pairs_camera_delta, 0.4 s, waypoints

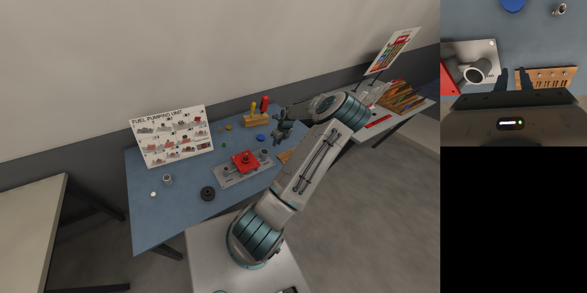R 347 -17 902, -1 66 75, 89 -34 31, 25. Base. Camera 759, 0 -66 -75

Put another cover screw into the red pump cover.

position x=+83 y=+24 z=+16 rotation rx=+0.1 ry=+0.4 rz=+0.0
